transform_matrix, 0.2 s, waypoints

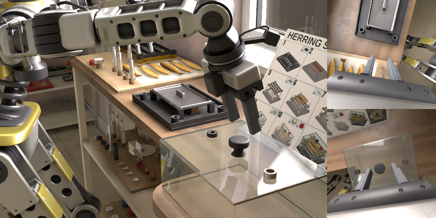R 536 -537 203, 28 12 -95, 39 -92 0, 55. L 362 223 147, 13 -28 -95, -92 -39 -1, 34. Base. Camera 365 -1313 539, 3 93 -37, 100 -5 -3
right matrix: 0.875 0.393 0.281 0.536 0.374 -0.919 0.123 -0.537 0.307 -0.003 -0.952 0.203; gripper: 0.055
left matrix: 0.370 -0.921 0.126 0.362 -0.878 -0.390 -0.277 0.223 0.304 -0.008 -0.953 0.147; gripper: 0.034
base: 0.000 0.000 0.000

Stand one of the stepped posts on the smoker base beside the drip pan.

right matrix: 0.874 0.396 0.282 0.535 0.376 -0.918 0.125 -0.538 0.309 -0.003 -0.951 0.203
left matrix: 0.370 -0.921 0.120 0.334 -0.878 -0.389 -0.280 0.265 0.304 -0.002 -0.953 0.157
base: -0.001 0.000 0.000
